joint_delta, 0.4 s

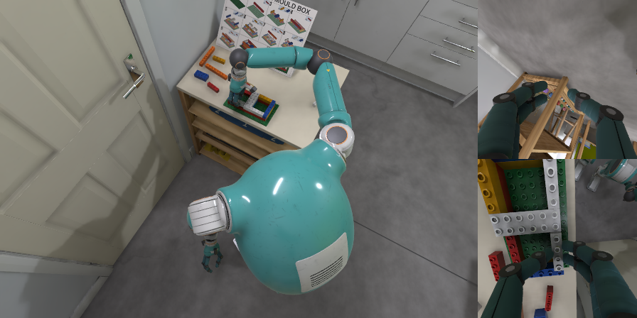R joints 114 56 -70 98 96 -93 -52, 523 -102 816, -4 2 -100, -50 87 4, 9, tips 0 -13 144, 12 13 146, -12 13 146. L joints 47 15 -123 27 -77 51 -42, 7 320 234, -68 31 -66, 1 -90 -43, 30, tips 0 24 146, 12 -23 147, -12 -23 147. Torso joints 318. Base. Camera -109 263 1828, 35 -21 -91, -48 -88 2

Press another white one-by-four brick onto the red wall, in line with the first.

R495499492500496509498491t500522488i500481491m500482492 L499499501497501501498499t500500499i500500500m500500500 B500500500
